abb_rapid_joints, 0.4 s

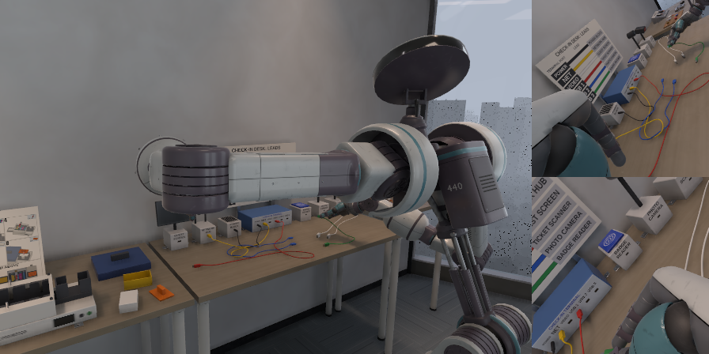R joints 25 33 -3 115 40 -50 89, 718 -247 921, 46 82 -35, 76 -56 -33, 0, tips 23 47 154, 24 69 156, 9 56 78. L joints 58 95 -38 108 -55 49 129, 596 481 1088, 16 -10 -98, -60 78 -18, 10, tips 22 -37 154, 23 -79 155, 9 -55 93. Torso joints 480. Base. Camera -472 917 1425, 81 -55 -18, -56 -83 0
T_ROB_R: MoveAbsJ [25.0,32.9,-3.3,115.3,40.1,-50.2,89.1], vmax, fine, tool0;
T_ROB_R: g_MoveTo 0.0;
T_ROB_R: Set_thumb [22.7,46.5,153.7];
T_ROB_R: Set_index [24.3,68.7,155.8];
T_ROB_R: Set_middle [8.8,56.3,78.3];
T_ROB_L: MoveAbsJ [57.9,94.6,-38.1,108.3,-54.8,48.5,128.6], vmax, fine, tool0;
T_ROB_L: g_MoveTo 9.6;
T_ROB_L: Set_thumb [22.0,-36.8,153.7];
T_ROB_L: Set_index [23.2,-78.9,155.0];
T_ROB_L: Set_middle [8.7,-54.6,93.1];
Set_torso [480.4];
Set_base [0.0,0.0,0.0];

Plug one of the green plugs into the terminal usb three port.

T_ROB_R: MoveAbsJ [27.8,28.2,-0.7,114.6,34.5,-58.6,99.7], vmax, fine, tool0;
T_ROB_R: Set_thumb [25.7,71.5,143.7];
T_ROB_R: Set_index [29.3,44.0,144.8];
T_ROB_R: Set_middle [8.9,56.3,78.2];
T_ROB_L: g_MoveTo 9.5;
T_ROB_L: Set_thumb [21.8,-36.9,153.7];
T_ROB_L: Set_index [22.3,-79.5,154.9];
T_ROB_L: Set_middle [8.9,-54.6,92.9];
Set_base [0.1,0.0,0.0];
